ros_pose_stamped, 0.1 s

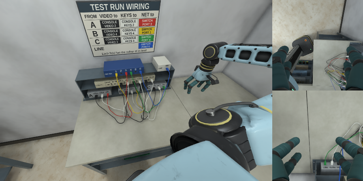R 234 -570 248, -1 0 -100, 45 89 0, 70, tips 19 -43 129, 19 43 129, -19 43 129, -19 -44 129. L 500 276 574, 0 0 -100, 91 -43 0, 112, tips 19 66 131, 19 -66 131, -19 -66 131, -19 66 131. Base. Head -38 45. Camera 116 -52 647, 56 -44 -71, -62 -79 0
right_pose: {position: {x: 0.2344, y: -0.5696, z: 0.2476}, orientation: {x: -0.231, y: -0.973, z: 0.000, w: 0.005}}
right_gripper: {position: 0.0701}
right_thumb: {thumb_x: 0.0185, thumb_y: -0.0429, thumb_z: 0.1293}
right_index: {index_x: 0.0186, index_y: 0.0434, index_z: 0.1290}
right_middle: {middle_x: -0.0186, middle_y: 0.0430, middle_z: 0.1292}
right_ring: {ring_x: -0.0186, ring_y: -0.0435, ring_z: 0.1293}
left_pose: {position: {x: 0.4998, y: 0.2764, z: 0.5740}, orientation: {x: 0.844, y: 0.536, z: -0.001, w: 0.001}}
left_gripper: {position: 0.1117}
left_thumb: {thumb_x: 0.0186, thumb_y: 0.0661, thumb_z: 0.1311}
left_index: {index_x: 0.0186, index_y: -0.0661, index_z: 0.1310}
left_middle: {middle_x: -0.0186, middle_y: -0.0661, middle_z: 0.1310}
left_ring: {ring_x: -0.0186, ring_y: 0.0661, ring_z: 0.1310}
base: {forward: 0.0000, left: 0.0000, turn_left: 0.000}
head: {pan: -0.664, tilt: 0.785}

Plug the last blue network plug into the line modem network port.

finished: true
